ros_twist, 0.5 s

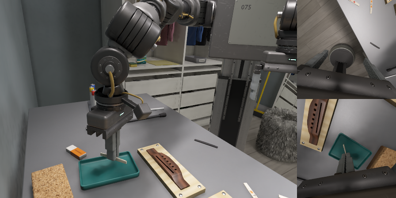R 683 -372 45, 0 0 -100, 99 -12 0, 2. L 457 10 162, 0 0 -100, 0 -100 0, 110. Camera 1029 -196 321, -91 -25 -34, -28 96 4

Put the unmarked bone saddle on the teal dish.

right_twist: {linear: {x: 0.001, y: -0.004, z: -0.006}, angular: {x: 0.00, y: 0.00, z: 0.00}}
right_gripper: {position: 0.000}
left_twist: {linear: {x: 0.000, y: 0.000, z: 0.000}, angular: {x: 0.00, y: 0.00, z: 0.00}}
left_gripper: {position: 0.110}
